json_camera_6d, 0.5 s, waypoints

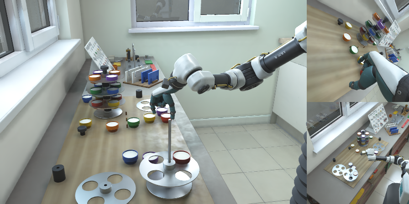R 36 43 1019, 7 90 43, -79 -21 58, 47, tips 15 4 125, 15 89 126, 6 44 74, -10 40 66, -22 39 59. Base. Camera 504, -1 -93 -36
{"arm": {"position": [0.036, 0.043, 1.019], "rotation": [-0.612, 0.381, -0.693, -0.787, -0.213, 0.579], "gripper": 0.047, "thumb": [0.015, 0.004, 0.125], "index": [0.015, 0.089, 0.126], "middle": [0.006, 0.044, 0.074], "ring": [-0.010, 0.040, 0.066], "little": [-0.022, 0.039, 0.059]}, "base": [0.000, 0.000, 0.000]}

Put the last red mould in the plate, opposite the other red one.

{"arm": {"position": [0.051, 0.034, 1.116], "rotation": [-0.567, 0.600, -0.564, -0.792, -0.211, 0.572], "gripper": 0.047, "thumb": [0.015, 0.006, 0.125], "index": [0.015, 0.087, 0.126], "middle": [0.006, 0.044, 0.074], "ring": [-0.010, 0.040, 0.066], "little": [-0.022, 0.039, 0.059]}, "base": [0.000, 0.000, 0.000]}
